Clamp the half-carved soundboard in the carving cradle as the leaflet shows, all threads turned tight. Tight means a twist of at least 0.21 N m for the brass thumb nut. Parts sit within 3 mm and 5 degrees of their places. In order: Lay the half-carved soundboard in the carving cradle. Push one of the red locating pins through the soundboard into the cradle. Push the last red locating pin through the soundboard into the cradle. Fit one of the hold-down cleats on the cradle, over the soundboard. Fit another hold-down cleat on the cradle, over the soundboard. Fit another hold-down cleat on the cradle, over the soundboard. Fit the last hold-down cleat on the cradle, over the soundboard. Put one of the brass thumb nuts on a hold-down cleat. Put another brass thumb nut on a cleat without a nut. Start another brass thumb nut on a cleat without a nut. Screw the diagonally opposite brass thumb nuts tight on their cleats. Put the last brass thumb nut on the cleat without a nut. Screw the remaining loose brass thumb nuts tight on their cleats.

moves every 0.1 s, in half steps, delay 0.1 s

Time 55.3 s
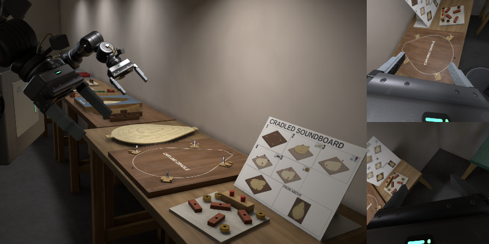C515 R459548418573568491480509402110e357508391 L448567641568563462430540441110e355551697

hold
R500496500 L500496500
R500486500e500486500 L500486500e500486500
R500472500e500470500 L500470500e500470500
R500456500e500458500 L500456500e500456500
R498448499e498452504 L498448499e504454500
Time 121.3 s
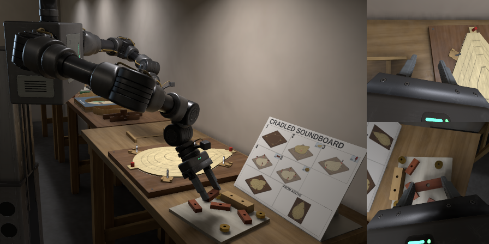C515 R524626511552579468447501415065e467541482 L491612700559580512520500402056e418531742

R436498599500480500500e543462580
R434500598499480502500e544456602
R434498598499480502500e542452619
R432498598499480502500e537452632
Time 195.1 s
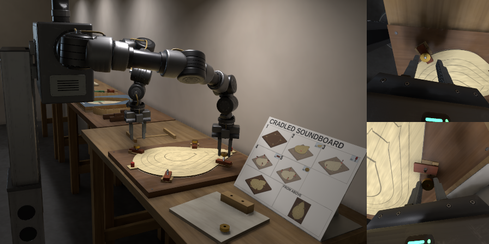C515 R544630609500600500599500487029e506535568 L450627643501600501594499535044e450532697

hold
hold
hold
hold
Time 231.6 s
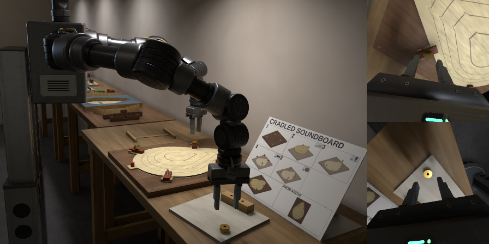C515 R533627490500600500402500482047e483525478 L516623668500600500441501419044e465528690

hold
hold
hold
hold
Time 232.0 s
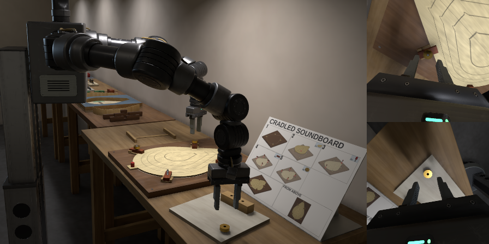C515 R533627490500600500402500482047e483525478 L516624669500600500441500419044e465528690

R500516500
R500532500e498530504
R499546502
R500552500
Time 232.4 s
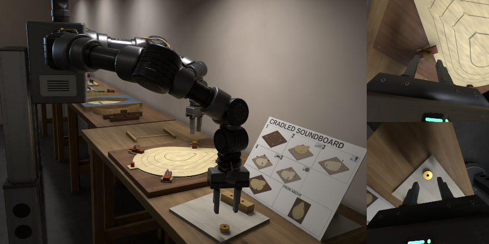C515 R533631490500600500402500482047e483527478 L516624668500600500441501419044e465528690

R499556502
R497552501
R499542502
R500530500
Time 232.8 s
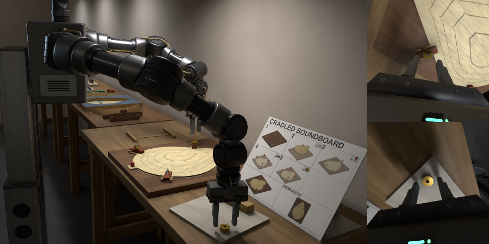C515 R533642490500600500402500482047e484535481 L516624668500600500441501419044e465528690

R500516500
R500506500
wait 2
R500498500500500500460
R500498500500500500460
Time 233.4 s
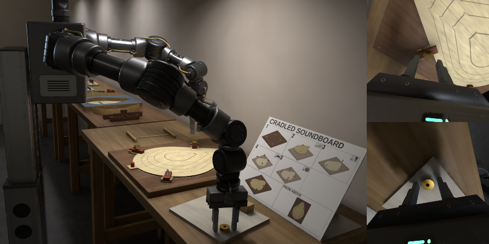C515 R533645490500600500402500482047e485538483 L516624668500600500441501419044e465528690

R500500500500500500460
R500500500500500500460
R500500500500500500472
hold
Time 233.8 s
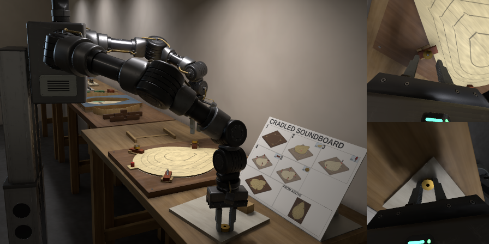C515 R533645490500600500402500482027e485538483 L516624668500600500441501419044e465528690

R500488500 L500500500500494500500
R500470500 L500500500500486500500
R499444502500498500500 L500502500500476500500
R494422504500494500500 L497502501500468500500
R491420511500486500500 L497502501500462500500
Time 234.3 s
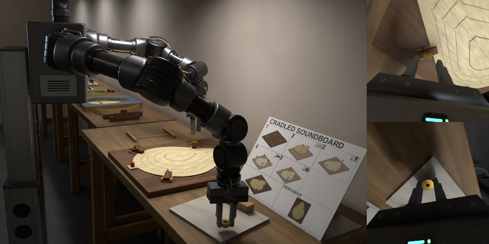C515 R534640490500600500402500481027e484534481 L516624668500600500448501415044e465529690

R486438523500472500500 L499500502500460500500
R483462530499462502500 L500502500500458500500
R483484532501460503500e502478501 L500504500500458500500
R481496531502460501500 L500504500500458500500
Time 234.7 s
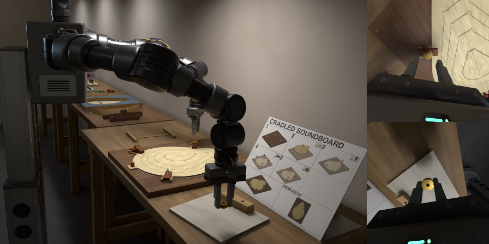C515 R531627494500600500406500465027e482526477 L516624668500600500473500404044e465531690

R482498534500458500500 L500502500500460500500
R480498533500458500500 L500502500500460500500
R480498533500460500500 L499502502500460500500e498502499
R480500533500460500500 L499504502500458500500
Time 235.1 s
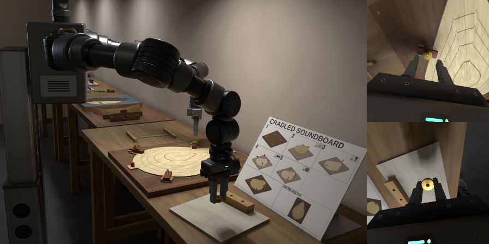C515 R528627500500600500420500440027e482523477 L516625668500600500502500400044e464533691

R482500534500458500500 L500502500500458500500
R483498532502458501500e500506500 L500504500500458500500e498502499
R483498532500460500500 L500502500501460498500
R481498531500460500500 L498502499501460498500e498498504
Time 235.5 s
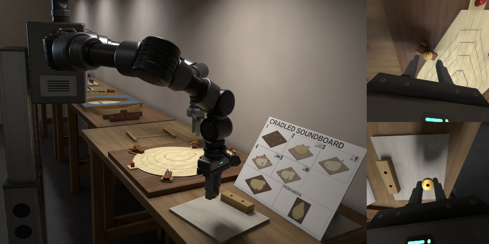C515 R524626507500600500441500420027e482523478 L516625669500600500531500405044e464534690

R480498533500458500500 L498502499500458500500
R482498534500460500500 L499502502500458500500
R482500534500460500500 L499502502500458500500
R483500532500458500500 L500502500498460499500e498500504
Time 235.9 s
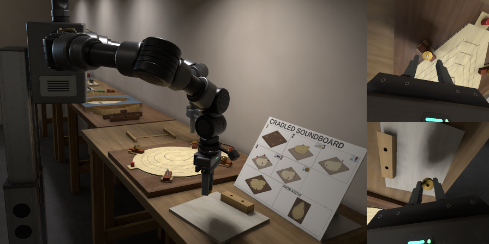C515 R520626513500600500465500406027e483523479 L516626669500600501556500417044e464534691

R481498531500458500500e504502506 L499502502500460500500e501492498
R480498533502460501500e502508505 L500502500500460500500
R480498533502460501500 L498502499500458500500
R483498532500460500500 L498502499500458500500
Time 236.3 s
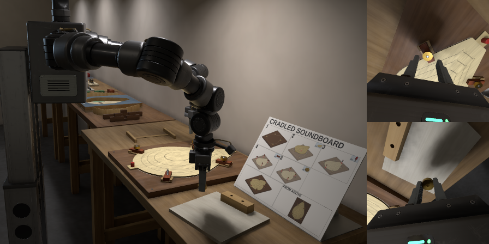C515 R517626520500600500494500400027e484523480 L516626669500600500577500437044e464534690

R485498533500458500500 L500502500500460500500e501500498
R485498533500458500500 L499504502500460500500
R485498533500458500500 L499502502500458500500
R485498533500460500500 L500502500500458500500
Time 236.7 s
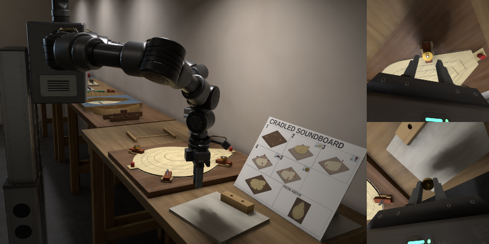C515 R513626526500600500522500403027e486523483 L516627669500600501592500461044e464535690

R485498533500460500500 L500502500500458500500e498500499
R486498533500460500500 L498504499500460500500e501492498
R486500533500460500500 L500502500500460500500
R486500533500458500500 L500502500500460500500
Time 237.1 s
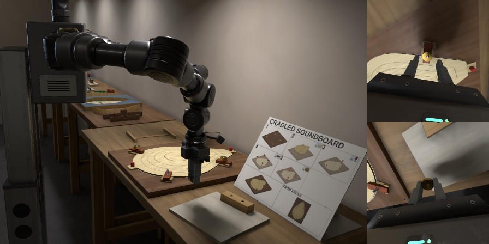C515 R511626533500600500549500413027e489522487 L516627669500600500599500490044e464535690

R486500533500458500500 L500502500500458500500
R487498531500460500500 L500504500500458500500e498498499
R486498533500460500500 L497504501500458500500
R485498533500460500500 L500500500500460500500
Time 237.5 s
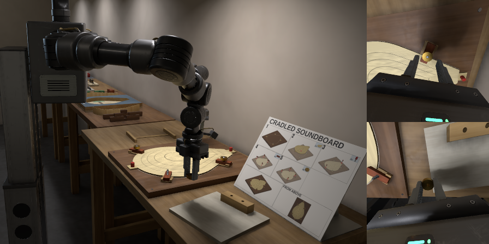C515 R508626539500600500572500430027e491522492 L516628669500600500598500519044e464536690

R485498533500458500500 L498502499500460500500
R485498533500458500500 L500502500500460500500e498502499
R484498534500458500500e511492531 L499502502500458500500e500494500
R482498534500460500500e512488529 L499502502500458500500
